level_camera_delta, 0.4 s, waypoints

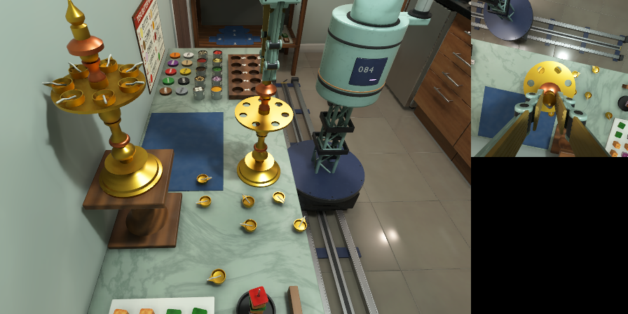R 84 348 672, 0 100 0, 11 0 -99, 25. Camera 726, 1 70 71, 100 -1 0

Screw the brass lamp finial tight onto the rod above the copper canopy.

R499500500500576500475
